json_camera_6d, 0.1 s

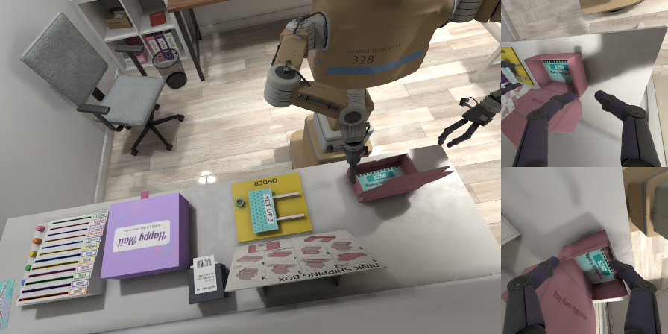R 384 9 893, 36 55 76, 32 -83 45, 79, tips 0 -48 146, 0 47 147. L 698 -87 867, -36 67 65, 92 15 35, 31, tips 0 24 146, 0 -23 146. Base. Camera 1767, -12 -44 -89
{"right": {"position": [0.384, 0.009, 0.893], "rotation": [-0.878, -0.082, 0.472, 0.321, -0.831, 0.454], "gripper": 0.079, "thumb": [0.000, -0.048, 0.146], "index": [0.000, 0.047, 0.147]}, "left": {"position": [0.698, -0.087, 0.867], "rotation": [-0.137, -0.728, 0.672, 0.925, 0.149, 0.350], "gripper": 0.031, "thumb": [0.000, 0.024, 0.146], "index": [0.000, -0.023, 0.146]}, "base": [0.000, 0.000, 0.000]}

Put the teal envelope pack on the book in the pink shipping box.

{"right": {"position": [0.324, 0.017, 0.894], "rotation": [-0.758, -0.258, 0.599, 0.549, -0.747, 0.374], "gripper": 0.079, "thumb": [0.000, -0.049, 0.146], "index": [0.000, 0.047, 0.147]}, "left": {"position": [0.698, -0.088, 0.867], "rotation": [-0.137, -0.727, 0.673, 0.925, 0.149, 0.350], "gripper": 0.031, "thumb": [0.000, 0.024, 0.147], "index": [0.000, -0.023, 0.146]}, "base": [0.000, 0.000, 0.000]}
